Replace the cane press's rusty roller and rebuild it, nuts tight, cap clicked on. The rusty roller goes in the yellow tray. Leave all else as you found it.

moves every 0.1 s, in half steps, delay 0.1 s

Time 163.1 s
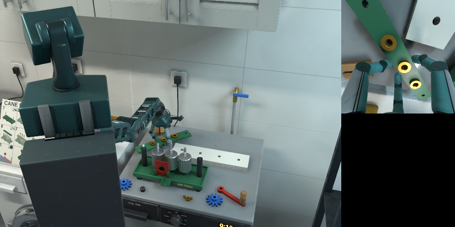C533 R487759597500600500447500415044t500476650i537521653m480512650e456692521

R497446501e497456501
R498454499e499454502
R500448500e499454502
R500450500e500454500
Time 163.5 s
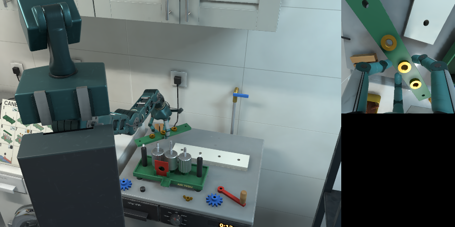C533 R487749597500600500448500415044t500476650i537522653m480512650e455684520

R500452500e499456502
R499454497e500458500
R499454497e500456500
R498452499e500452500
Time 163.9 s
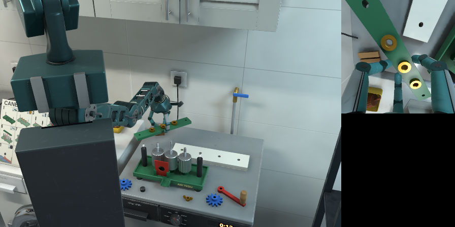C533 R487740597500600500448500415044t500476650i537522653m480512650e455675520

R500454500e501452503
R500460500e501454503
R501474498e501462503
Re501480503
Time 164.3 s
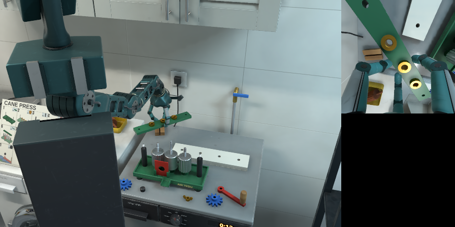C533 R487732597500600500448500415044t500476650i537522653m480512650e455666520

hold
hold
hold
hold
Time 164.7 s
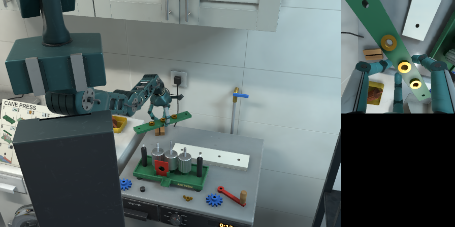C533 R487732597500600500447500415044t500476650i537522653m480512650e456664521

R503486481498504499500
R507478463498510499500
R514468437498520499500
R515460422498528499500
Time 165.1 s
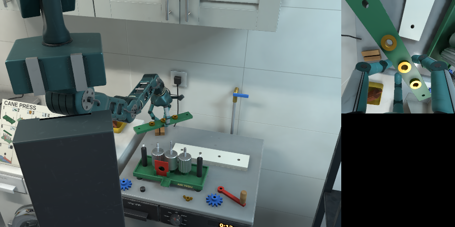C533 R488730593500600499444500417044t500476650i537522653m480512650e455668517

R517456414498534499500
R515458417498536499500
R517460423497538501500
R515462426496538500500
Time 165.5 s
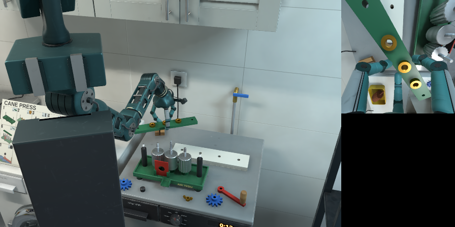C533 R491722576501600500426500433044t500476650i537522653m480512650e453680507

R515464426496538500500
R515464426496538500500
R518464421496538500500
R518466417496536500500
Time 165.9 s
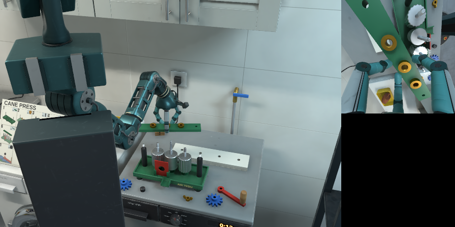C533 R494715562500600498411499455043t500476650i537522653m480512650e453685501

R517476418496532500500
R516488424496528500500
R512504445497520501500
R507516470497512501500
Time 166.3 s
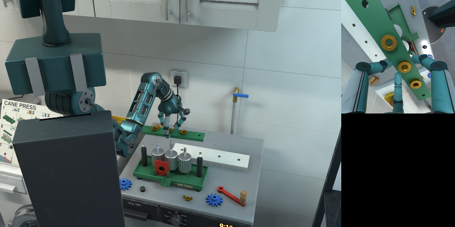C533 R498712546500600497403499475043t500476650i537522653m480512650e454688495

R501514489
hold
hold
hold
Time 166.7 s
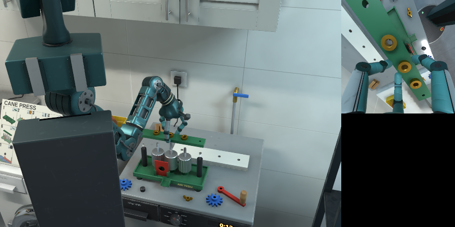C533 R498715544499600496402498478043t500477650i537522653m480512650e454690492

hold
hold
R501496498
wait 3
R499494497
R499496497
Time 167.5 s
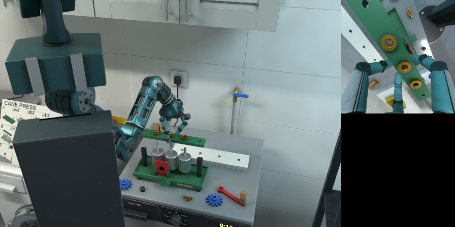C533 R498715543499600496402498478043t500477650i537522653m480512650e454690492

R500502500500502500500
R501510503500504500500
R499516502500504500500
R500520500
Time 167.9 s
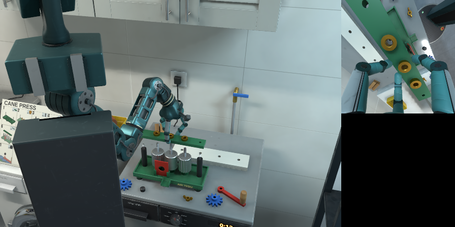C533 R499716544499600496402498480043t500477650i537522653m480512650e454690492

R499524497
R499526497
R498522499
R500518500
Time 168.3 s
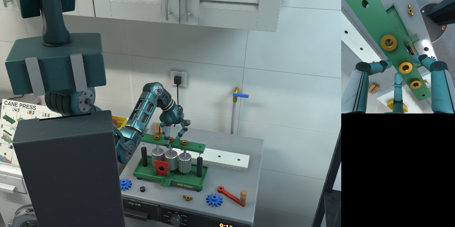C533 R499723544499600496402498480043t500477650i537522653m480512650e452692490

R498516499
R498516499
R498516499
R498516499
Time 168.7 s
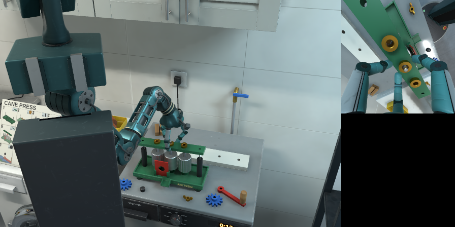C533 R499727544499600496402498480043t500477650i538522653m481511649e452693489

R499514497
R499512497
hold
hold
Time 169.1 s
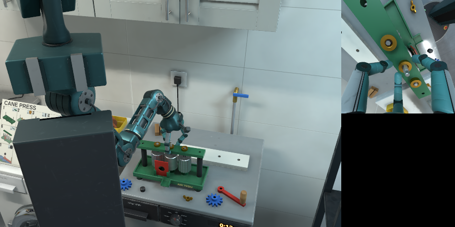C533 R499730544499600496402498480042t500478649i538522653m481511649e451693488

hold
R499496497
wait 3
R501498498502500505500
R500502500504498509500
R500508500502498508500
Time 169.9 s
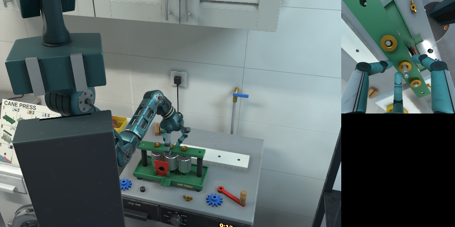C533 R499730544498600497402498480042t500478649i538522653m481511649e451693488

R500512500
hold
hold
hold
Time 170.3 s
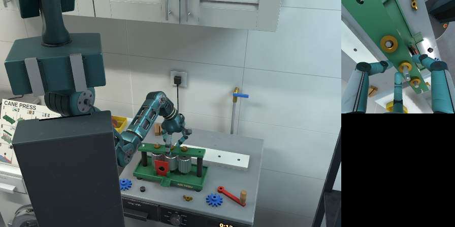C533 R499731544495600498402495479041t500478649i538522653m482511649e452693488

hold
hold
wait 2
R498500499
R500494500
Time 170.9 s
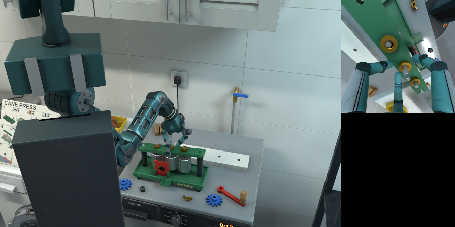C533 R499731544495600498402495480041t500478649i538522653m482511649e452693488

R500494500
R498494499
R498494499
hold
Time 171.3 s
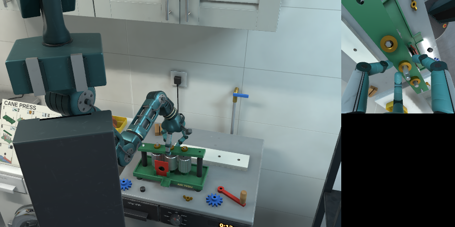C533 R499731544495600498402494479041t500478649i538522654m482510649e452693488

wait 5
R498494499
hold
hold
hold
R499496497502500508500
R499498497505500512500
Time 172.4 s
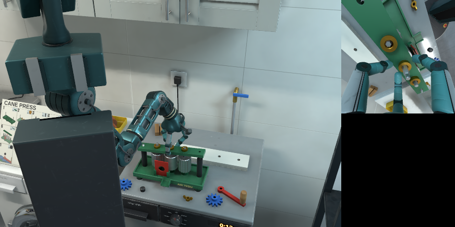C533 R499731544495600498402495479041t500478649i538522654m482510649e452693488

R499504497503500511500
R498510499
hold
hold
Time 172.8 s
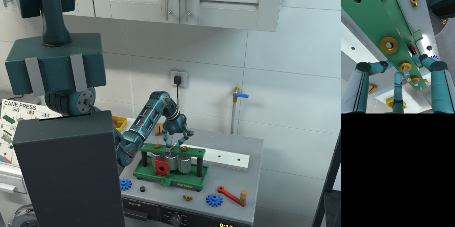C533 R499731544489599501403489479041t500479649i538522654m482510649e454692487

hold
R499508497
hold
hold
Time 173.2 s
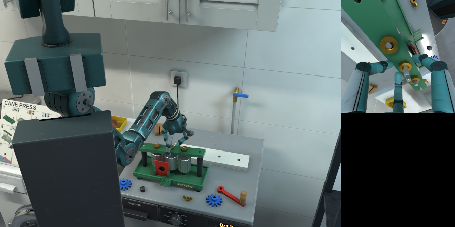C533 R499731544489599500403489479041t500479649i538522654m482510648e454692488

hold
R499504497
R499498497
R498496499
R498494499
hold
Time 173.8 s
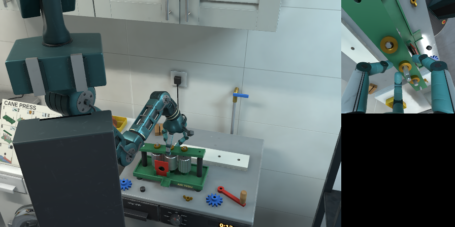C533 R499731544489599500403489479041t500479649i538522654m482510649e454692488

hold
hold
R496494498
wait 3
R497496501502498505500
R497500501502498508500
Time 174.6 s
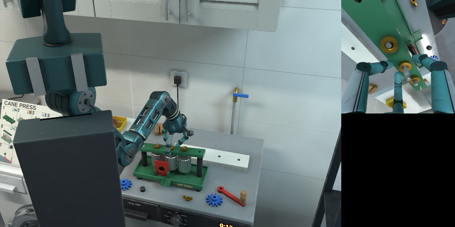C533 R499731544489599500403489479041t500479649i538522654m482510649e454692487

R496506500502500508500
R496510500
R496506500
hold
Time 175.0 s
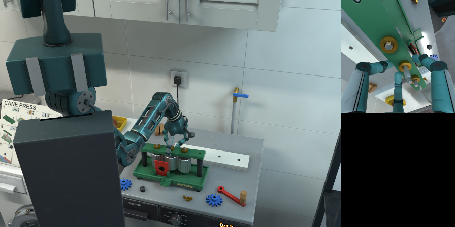C533 R499733544485599502403486479041t500478649i538522654m482510649e455692487

hold
hold
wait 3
R494508499
R494514499
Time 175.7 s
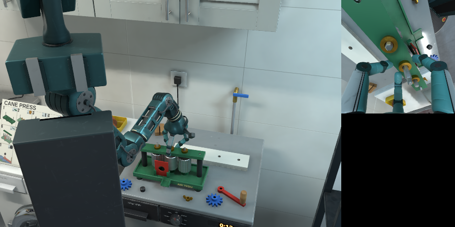C533 R499733544485599502403486479041t500479649i538522654m482510648e455692487

R494514499
hold
hold
R496506500
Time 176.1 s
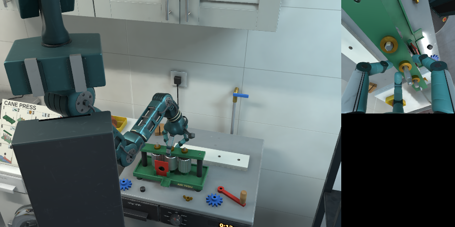C533 R499733544485599502403486479041t500479649i538522653m482510648e455692487

R496498498m509495496
R496492500
R496486500
R495482497
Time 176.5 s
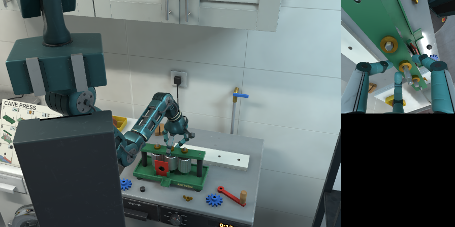C533 R499733544485599501403485479041t500479649i538522654m482510649e455692487

R495480497
hold
hold
hold
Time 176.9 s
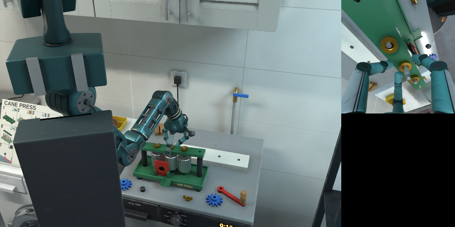C533 R499730544485599502403486479041t500479649i538522654m482510649e455692487

hold
hold
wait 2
R496496500502498508500
R498498499507498513500
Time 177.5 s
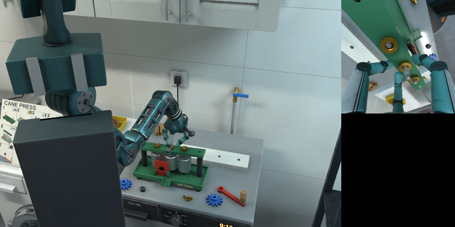C533 R499730544485599502403486479041t500479649i538522654m482510649e455692487

R498504499
R498510499502500505500
R496510500
hold
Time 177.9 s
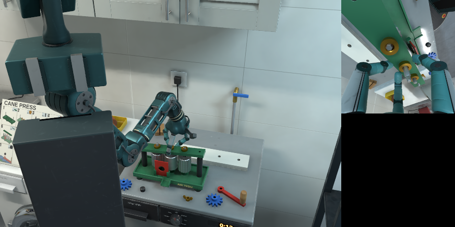C533 R499731544480598505404481478041t500479649i538522654m482510649e457692487

hold
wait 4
R498500499
R498494499
R498492499
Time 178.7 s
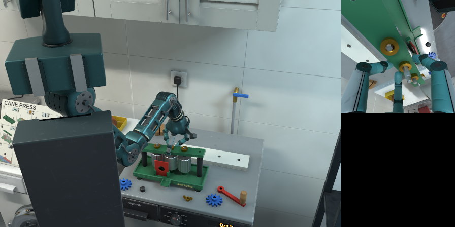C533 R499731544479598505404481478041t500479649i538522654m482510649e457692487

R497488501
hold
R498490499
hold
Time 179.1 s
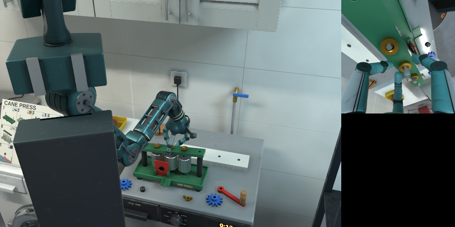C533 R499731544479598505404481478041t500479649i538522654m482510649e457692487

hold
hold
hold
hold
R498496499502500508500
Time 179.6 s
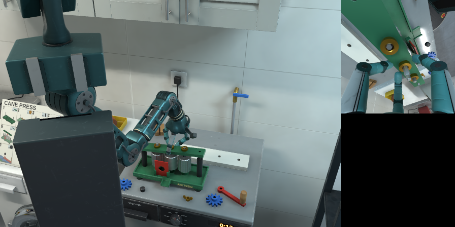C533 R499730544479598505404481478041t500479649i538522654m482510649e457692487

R498498499504498514500
R498504499
R497510501502500505500
hold
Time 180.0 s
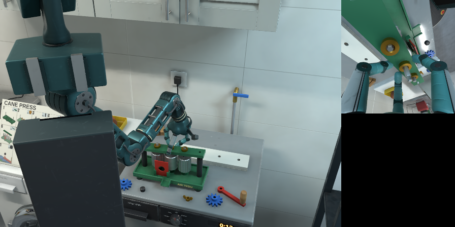C533 R499731544474596507406476477041t500479649i538522654m482510649e458691487

R496500500
hold
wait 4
R496490500
R496484500
